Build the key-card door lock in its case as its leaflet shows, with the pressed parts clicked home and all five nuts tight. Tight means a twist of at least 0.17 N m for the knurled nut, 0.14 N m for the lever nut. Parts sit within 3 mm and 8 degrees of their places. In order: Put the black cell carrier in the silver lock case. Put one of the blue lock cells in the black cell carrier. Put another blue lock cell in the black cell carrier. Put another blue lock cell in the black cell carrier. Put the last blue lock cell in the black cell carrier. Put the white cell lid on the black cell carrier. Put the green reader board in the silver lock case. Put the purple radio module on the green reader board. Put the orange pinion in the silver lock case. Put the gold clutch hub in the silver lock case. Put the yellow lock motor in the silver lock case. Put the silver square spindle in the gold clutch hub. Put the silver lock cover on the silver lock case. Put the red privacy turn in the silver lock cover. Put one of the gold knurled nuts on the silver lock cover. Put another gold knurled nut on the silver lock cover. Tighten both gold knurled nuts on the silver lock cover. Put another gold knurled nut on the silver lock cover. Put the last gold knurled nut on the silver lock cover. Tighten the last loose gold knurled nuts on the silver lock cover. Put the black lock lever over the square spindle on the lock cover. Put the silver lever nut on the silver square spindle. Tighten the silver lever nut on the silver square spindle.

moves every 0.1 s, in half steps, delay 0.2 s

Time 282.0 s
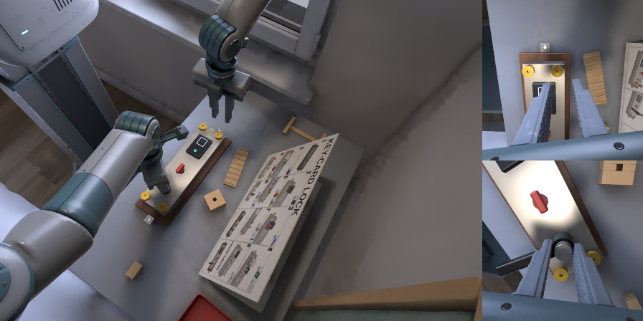C563 R456689328500600500545500411030e432588254 L496670372500600500592500460028e537551425

hold
hold
R498498501500508500500
R498500501500546500500
R498500501498592501500e480536493
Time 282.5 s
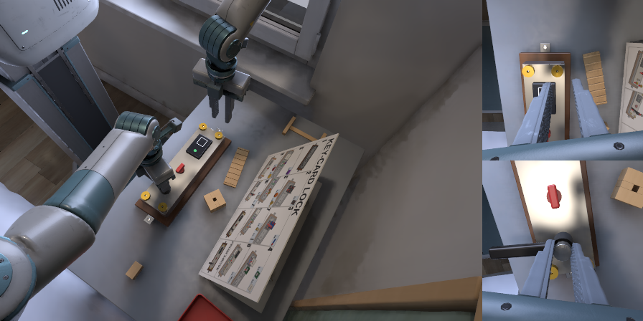C563 R456689328500600501562501421024e433586255 L496670372500600500592500460028e537551425

R498500501498624501500
R498500501500636500500
R498500501500638500500
R497500499500640500500
R496500500500640500500
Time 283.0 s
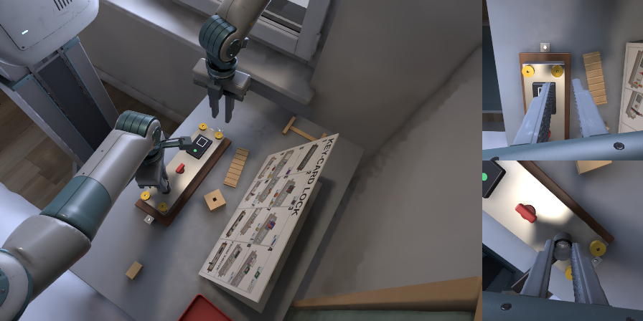C563 R456689328500600500491500400024e428594253 L496670372500600500592500460028e537551425

R497500502500640500500e468554500
R497500502500640500500
R497500502501640502500
R497500502501640502500
R497500502501640502500
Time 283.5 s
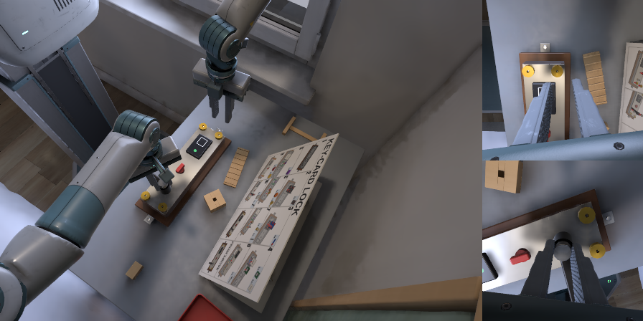C563 R456690328500600500409500459024e420606253 L496670372500600500592500460028e537551425

R497500502500640500500
R497500502500640500500
R497500502500640500500e471552517
R498498504501640502500
R498498504501640502500
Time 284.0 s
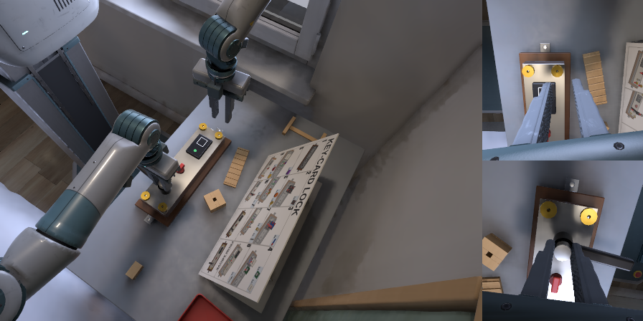C563 R456690328500600500420501560023e413619255 L496670372500600500592500460028e537551425

R498498504501640502500
R498498504500640500500
R498498504502640499500
R498500504502640499500
R498500504502640499500
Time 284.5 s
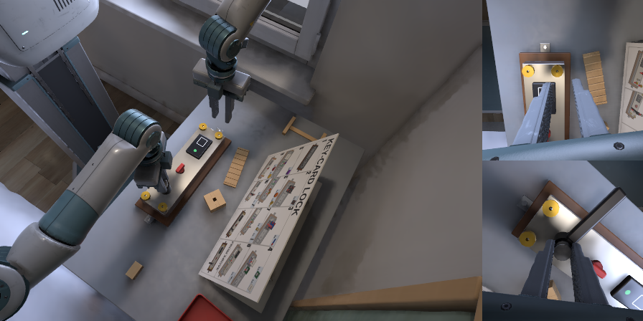C563 R456690327500600499514501599023e406631260 L496670372500600500592500460028e537551425

R499498505500640500500
R499498505500640500500
R500498504500640500500
R500498504502632499500e472552556
R499498503502592499500
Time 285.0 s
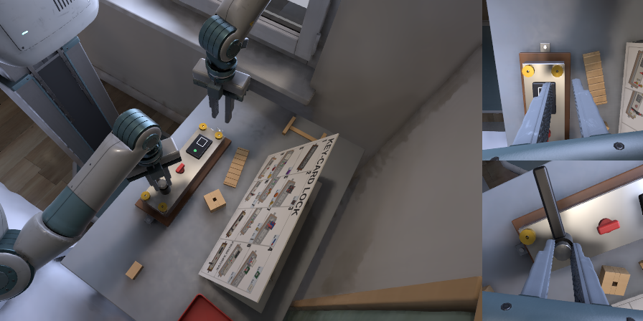C563 R456690327500600500593501536023e399645270 L496670372500600500592500460028e537551425

hold
R499498503500516500500
hold
hold
hold
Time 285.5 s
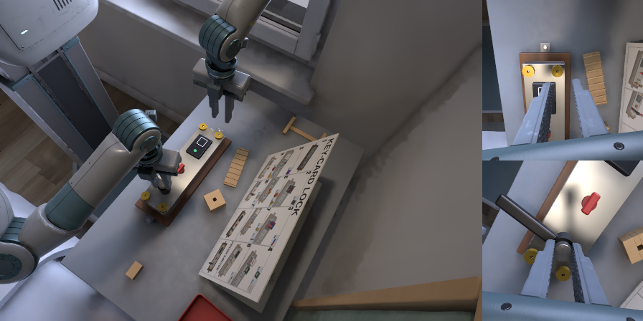C563 R456690328499600500599501485023e395652277 L496670372500600500592500460028e537551425

R499498503501452497514
R499498503502404499507
R498498501502372499500
R500500500500364500500
R498500501500362500500
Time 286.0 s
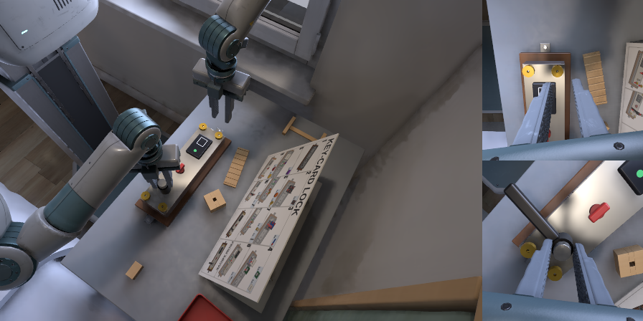C563 R456690328500600500598500519030e397649274 L496670372500600500592500460028e537551425

R498498501502360499500
R497498499503360501500
R497498499503360501500
R498498501501360502500
R498498501500360500500
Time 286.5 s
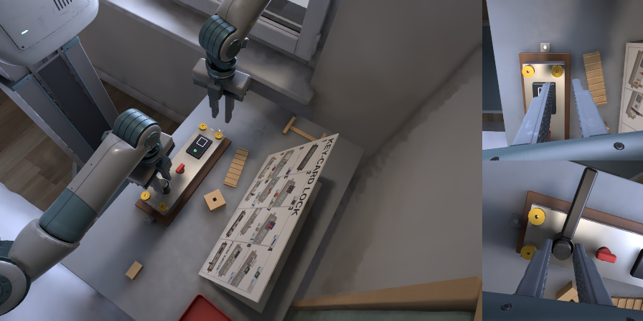C563 R456690328500600500532500595030e403636263 L496670372500600500592500460028e537551425

R498498501500360500500
R498496501502360499500
R498496501503360501500e534436475
R498498501501360502500
R498498501500360500500
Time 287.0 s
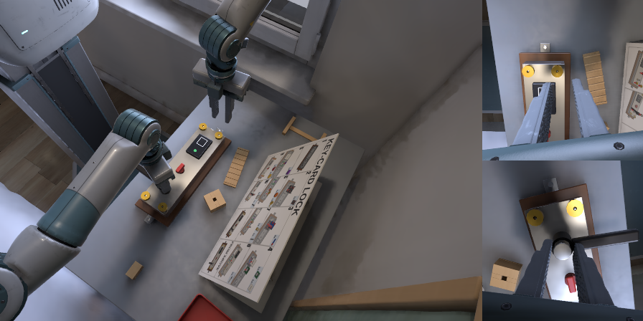C563 R456690328500600500432500574030e411624257 L496670372500600500592500460028e537551425

R498498501500362500500
R498498501500362500500
R498498501501360502500
R498498501501360502500e535438493
R500498500501360502500
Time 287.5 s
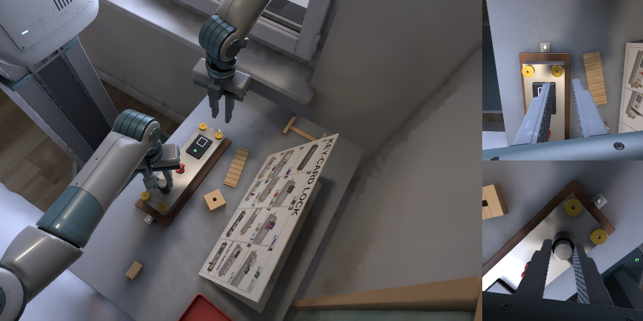C563 R456690328500600500403500477030e418611254 L496670372500600500592500460028e537551425

R498498501500360500500
R497498499500360500500
R497498499500360500500
R498498501500360500500e539438507
R498498501500360500500
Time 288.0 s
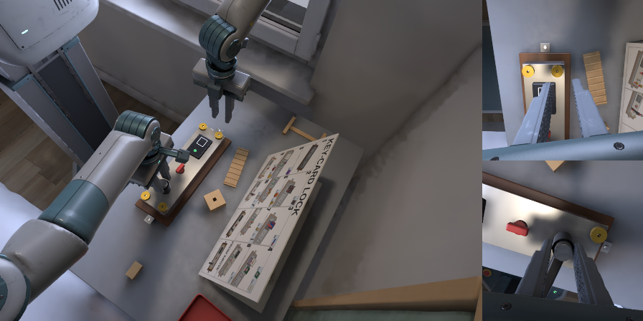C563 R456690328500600500473500404030e426598253 L496670372500600500592500460028e537551425

R498498501500368500500
R498496501500408500500
R497498499500452500485
R497498499
hold
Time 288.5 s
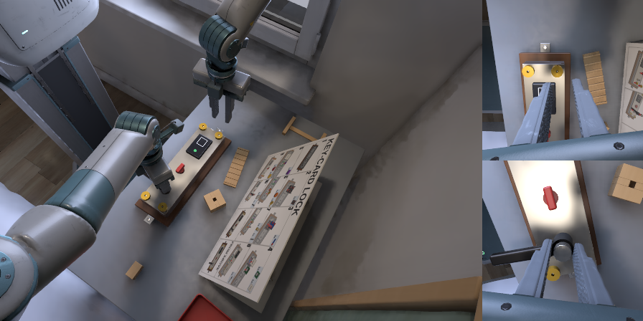C563 R456690328500600500559500420030e433586255 L496670372500600500592500460028e537551425

hold
R498498501500510500500
R498498501500548500500
R498500501500592500500
R498500501500624500500e469550490
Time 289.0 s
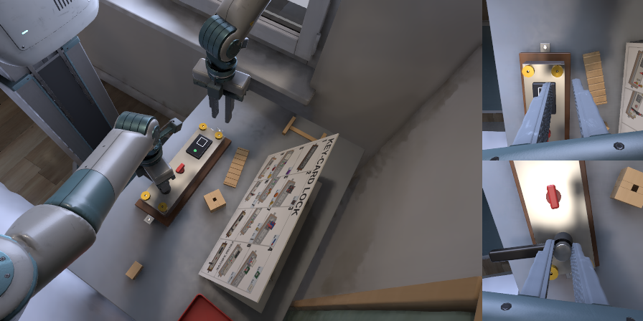C563 R456690328500600500559500420024e433586255 L496670372500600500592500460028e537551425

R498500501500636500500
R498500501500640500500
R497500502500640500500
R497500502500640500500
R497500502500640500500
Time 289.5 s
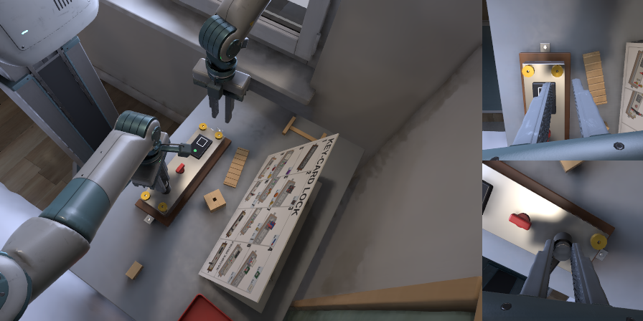C563 R456690328500600500470500405024e427596253 L496670372500600500592500460028e537551425

R497500502501640502500e466554501
R497500502500640500500
R497500502500640500500
R497500502500640500500
R497500502502640499500
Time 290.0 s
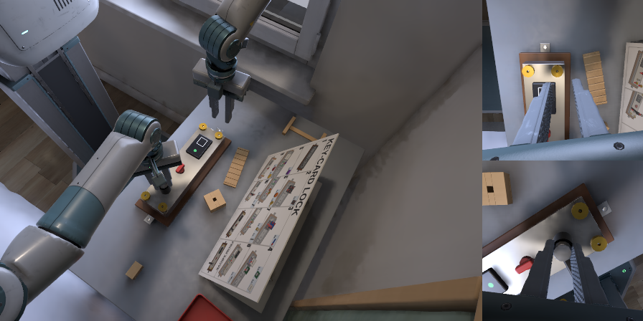C563 R456690328500600500402500480024e419609253 L496670372500600500592500460028e537551425

R497500502502640499500
R497500502500640500500e468552517
R498498504501640502500
R498498504501640502500
R498498504502640499500
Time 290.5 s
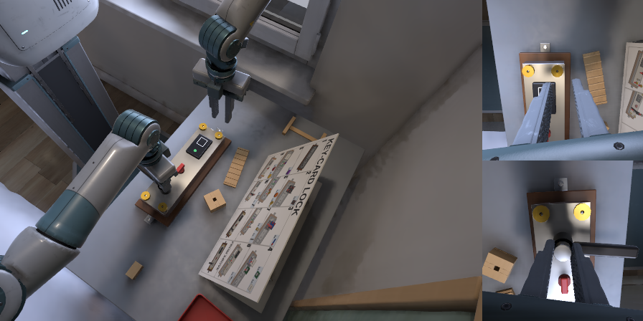C563 R456690328500600500435501576024e411621256 L496670372500600500592500460028e537551425

R498500504502640499500
R498500504500640500500
R498498504500640500500
R499498503500640500500e471556538
R499498503500640500500
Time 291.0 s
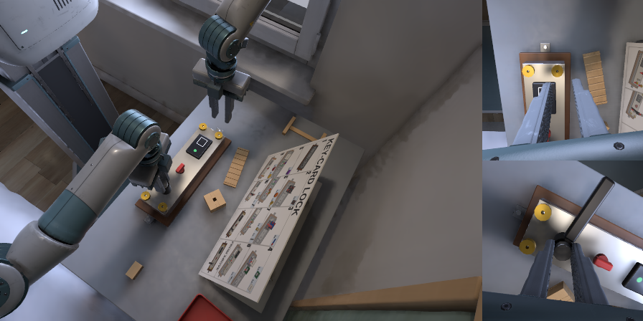C563 R456690328500600500535500594024e404634262 L496670372500600500592500460028e537551425

R499498503500640500500
R499498503500640500500
R499498503500632500500
R499498503500592500500
R499498503500548500500
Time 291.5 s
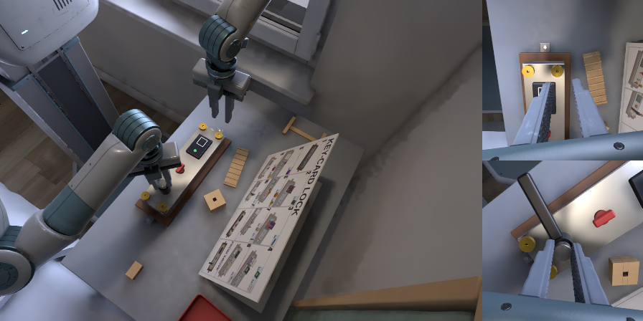C563 R456690328500600500599500516024e397647272 L496670372500600500592500460028e537551425

hold
hold
hold
R498498501500452500515
R498498501500404500506
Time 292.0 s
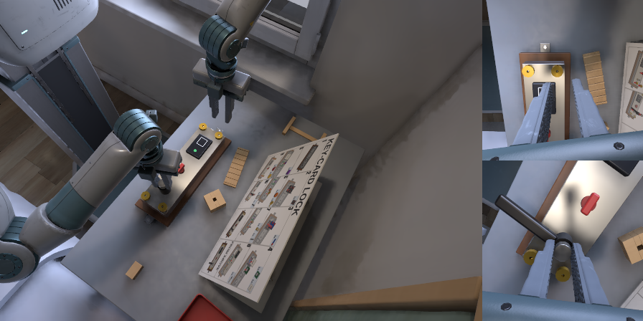C563 R456690328499600500599501485024e395652278 L496670372500600500592500460028e537551425

R497498499502372499500
R498500501502364499500
R498500501502362499500
R498498501502360499500
R498496501500360500500
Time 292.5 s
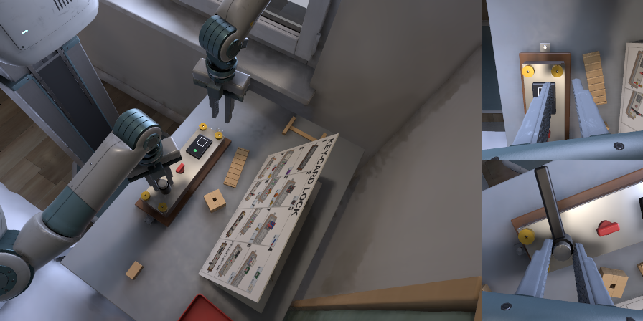C563 R456690328500600500582500557030e399644269 L496671372500600500592500460028e537551425

R498498501500360500500
R498498501501360502500
R497498499501360502500
R497498499503360501500e533436469
R498498501503360501500
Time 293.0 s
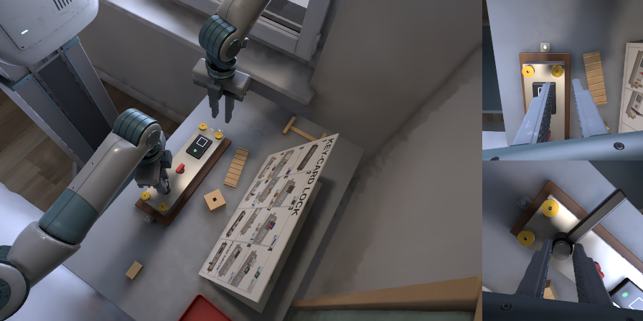C563 R456690328500600499490501599030e407631261 L496670372500600500592500460028e537551425

R498498501502360499500
R498498501500360500500
R498498501500362500500
R498498501501362502500
R498498501501360502500e535440489
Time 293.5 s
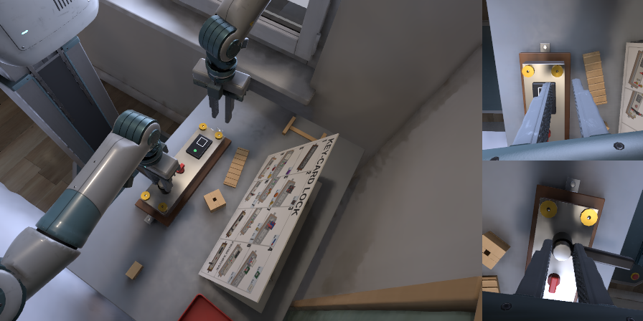C563 R456690328500600500408500539030e414618255 L496670372500600500592500460028e537551425

R498498501501360502500
R498498501500360500500
R498498501500360500500
R498498501500360500500e537440499
R498498501500360500500
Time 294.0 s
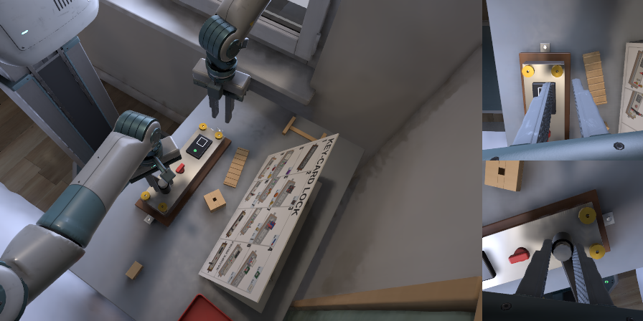C563 R456690328500600500421500439030e421606253 L496670372500600500592500460028e537551425

R498498501500360500500
R498498501500360500500
R498498501500360500500
R499498498500368500500e538438513
R497498499500408500500
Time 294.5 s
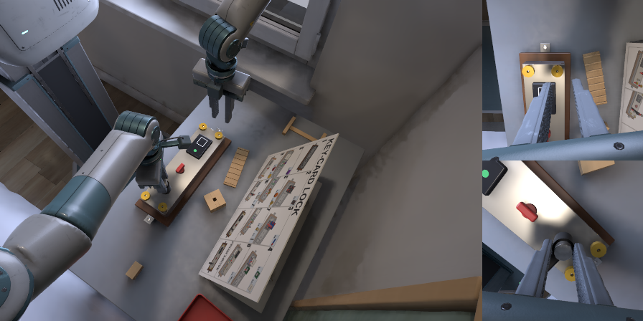C563 R456690328500600500515500401030e429593254 L496670372500600500592500460028e537551425

R497498499500452500485
R498498501
R498498501
hold
R498498501500510500500
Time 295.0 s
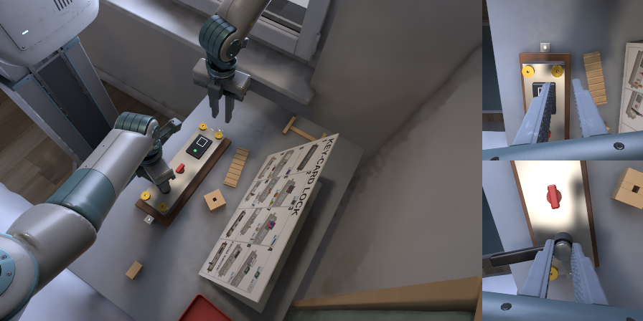C563 R456690328500600500563500422024e434585255 L496670372500600500592500460028e537551425

R498498501500550500500
R498498501500594500500
R498500501500626500500
R498500501500638500500
R498500501500640500500e463558492
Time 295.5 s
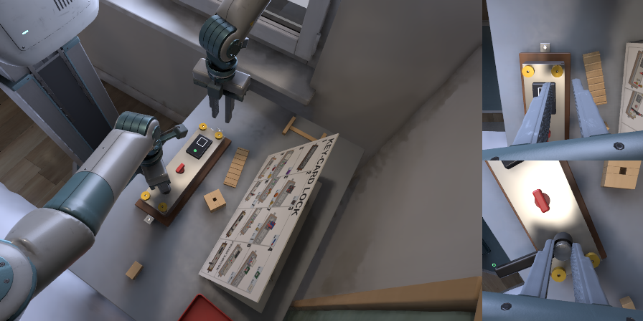C563 R456690328500600500532500405024e432588254 L496670372500600500592500460028e537551425

R498500501500642500500
R498500501500642500500
R497500502500642500500
R497500502500642500500e466554501
R497500502502642499500
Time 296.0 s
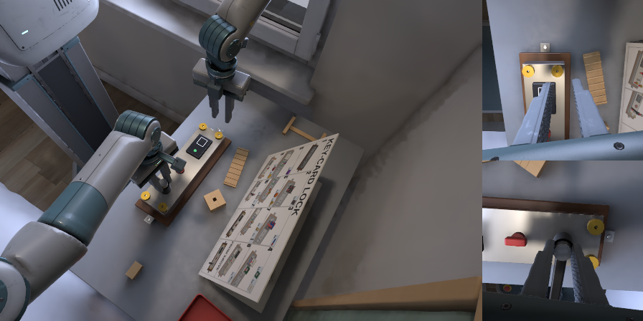C563 R456690328500600499432500427024e424601253 L496670372500600500592500460028e537551425

R497500502502642499500
R497500502501642502500
R497498502501642502500
R497498502500642500500
R497498502500642500500e468552517
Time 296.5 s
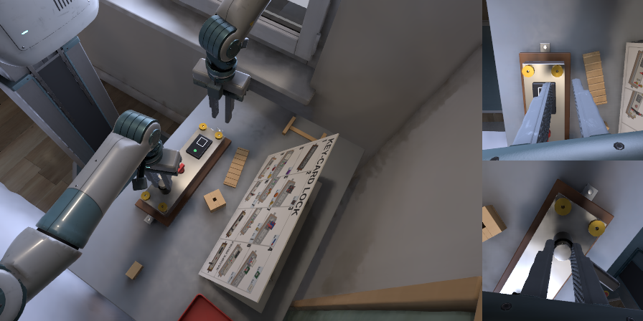C563 R456690328500600500403500525024e416614254 L496670372500600500592500460028e537551425

R497500502500642500500
R497500502500642500500
R498500504500644500500
R499500503500644500500
R499500503500644500500
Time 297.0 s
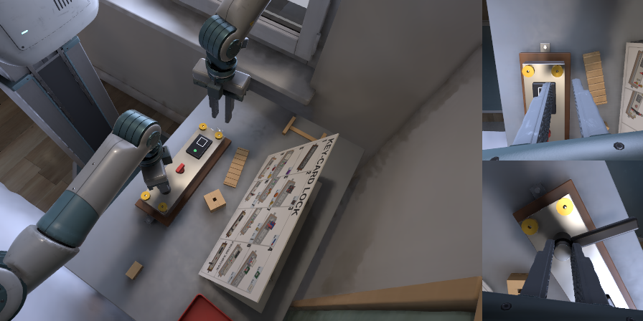C563 R456690328500600500476500597024e409626258 L496670372500600500592500460028e537551425

R499500503500644500500
R499500503500636500500
R499500503500598500500
Re491518512
hold
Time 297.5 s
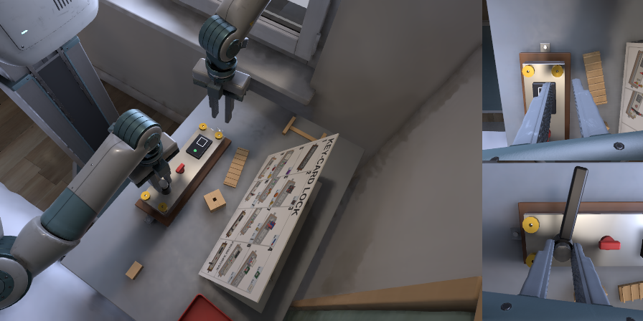C563 R456690328499600500572501570025e401640266 L496670372500600500592500460028e537551425

hold
hold
R498500501499546498500
R498500501499590498500
R498500501500620500500
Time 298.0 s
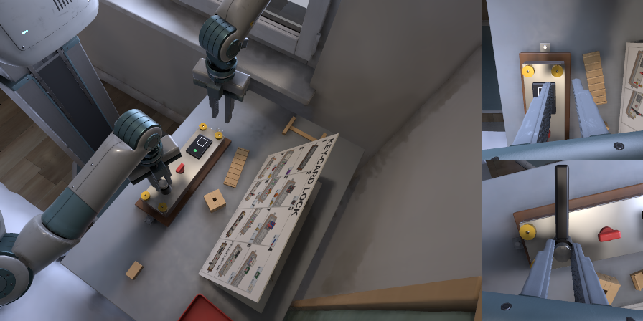C563 R456690328499600500581501559024e400642268 L496670372500600500592500460028e537551425

R498500501500622500500
R498500501500588500500
hold
R497500499497518499500
hold
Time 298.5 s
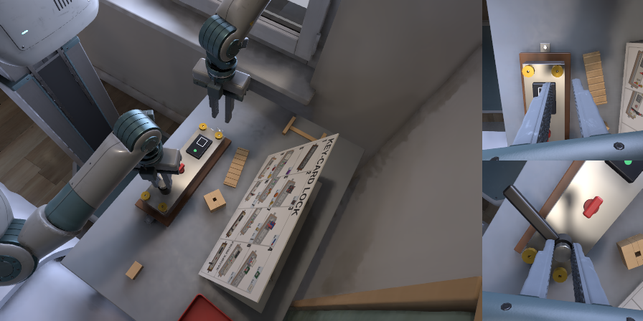C563 R456690328500600501599500489024e395651276 L496670372500600500592500460028e537551425

hold
R498500501500502500500
R498498501500496500500e504492491
R498498501500472500500e520462458
R498498501500448500500e535432433
R497498499500452500500
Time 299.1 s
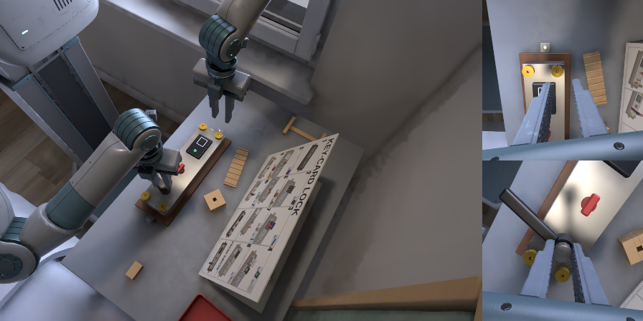C563 R456690328500600500599500486024e395652277 L496670372500600500592500460028e537551425

Re517462467
hold
hold
hold
hold
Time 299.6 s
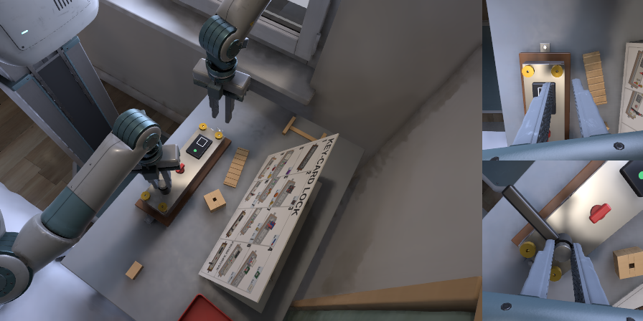C563 R456690328500600500599500511024e400642268 L496670372500600500592500460028e537551425

hold
hold
R499496498
hold
R499496498500500500500
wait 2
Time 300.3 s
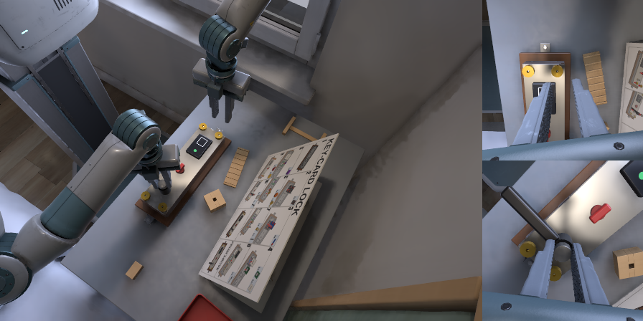C563 R456690328500600500599500512024e400642268 L496670372500600500592500460028e537551425

R498498501500510500500e508492493
R498498501500520500500e510484489
R498498501500520500500
R498498501500512500514
R498498501500504500504
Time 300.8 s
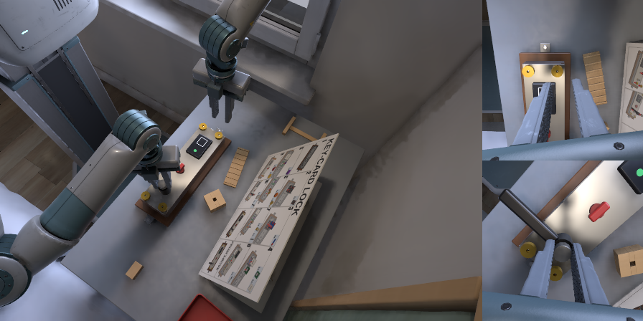C563 R456690328500600500600500507024e400641267 L496670372500600500592500460028e537551425

hold
hold
hold
R498494501e509488492
R498486501e517478485
R500466500e532456472
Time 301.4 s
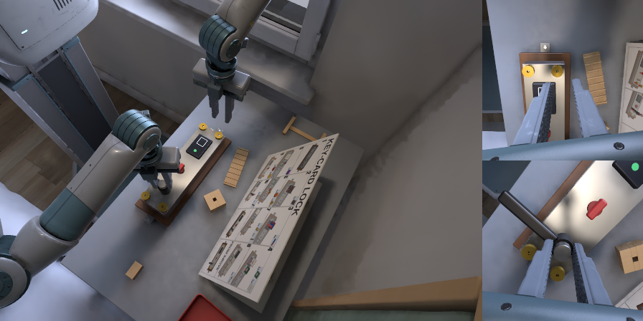C563 R456690328500600500600500501028e400640266 L496670372500600500592500460028e537551425

R498444501e544438465
R500422500e550426463
R498414501e553418464
R497436499e539438475
hold
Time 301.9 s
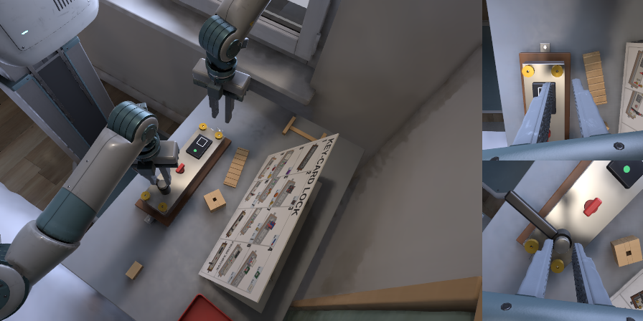C563 R456681328500600500600500501028e407631261 L496670372500600500592500460028e537551425

hold
hold
hold
hold
hold
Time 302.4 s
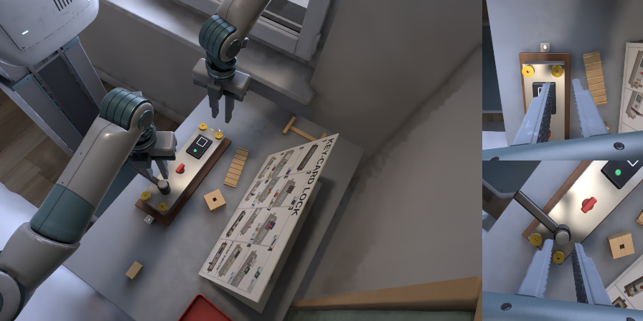C563 R456674327500600500600500502028e412623257 L496670372500600500592500460028e537551425

hold
hold
hold
hold
hold
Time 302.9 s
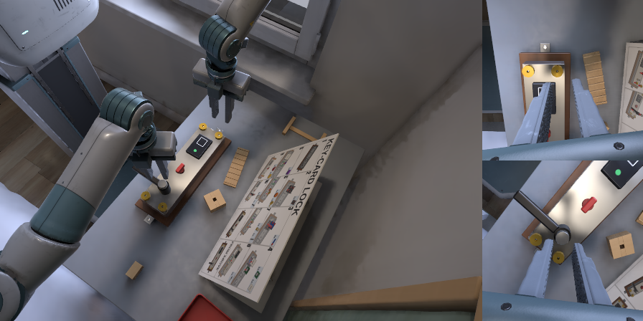C563 R456674327500600500600500501028e412623257 L496670372500600500592500460028e537551425

done
